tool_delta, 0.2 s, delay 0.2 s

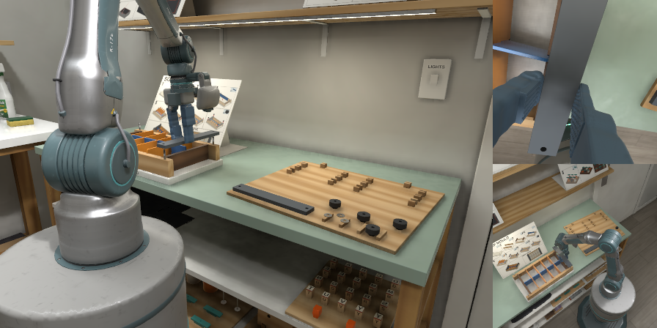R -170 241 999, 8 99 -7, 80 -11 -60, 35. Base. Camera 359, 0 30 95, 100 -1 0

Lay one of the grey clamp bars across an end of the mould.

R500502502499500498465 B500500500
